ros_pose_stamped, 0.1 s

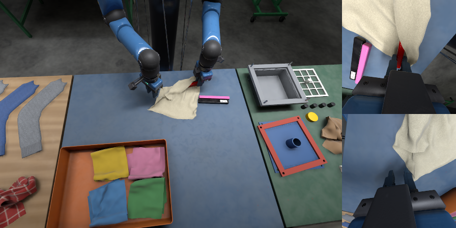R 350 -46 47, 0 0 -100, 67 74 0, 28. L 265 197 23, 0 0 -100, -96 -29 0, 15. Base. Camera 738 10 704, -39 5 -92, 0 100 6
right_pose: {position: {x: 0.3502, y: -0.0456, z: 0.0470}, orientation: {x: 0.360, y: 0.933, z: -0.002, w: 0.001}}
right_gripper: {position: 0.0279}
left_pose: {position: {x: 0.2649, y: 0.1967, z: 0.0231}, orientation: {x: -0.803, y: 0.596, z: 0.001, w: 0.001}}
left_gripper: {position: 0.0152}
base: {forward: 0.0000, left: 0.0000, turn_left: 0.000}

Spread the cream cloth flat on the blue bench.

right_pose: {position: {x: 0.3437, y: -0.0323, z: 0.0517}, orientation: {x: 0.294, y: 0.956, z: -0.002, w: 0.001}}
right_gripper: {position: 0.0349}
left_pose: {position: {x: 0.2649, y: 0.1968, z: 0.0231}, orientation: {x: -0.803, y: 0.596, z: 0.000, w: 0.001}}
left_gripper: {position: 0.0107}
